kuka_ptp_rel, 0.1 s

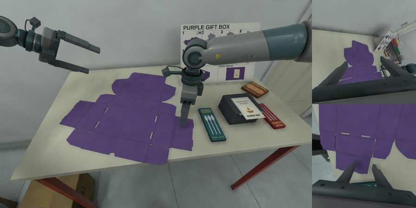R joints 107 20 -107 107 -73 76 -5, 521 -32 34, -9 0 -100, 100 -5 -9, 64. L joints 109 78 -102 101 -49 51 21, 630 382 186, 47 -69 -56, -4 -64 77, 128. Torso joints 548. Base. Head 10 45. Camera 135 16 476, 70 12 -71, 17 -99 0

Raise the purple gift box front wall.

L: PTP_REL {A1 1.62, A2 -2.74, A3 -0.85, A4 -0.41, A5 -3.08, A6 5.61, A7 2.02}
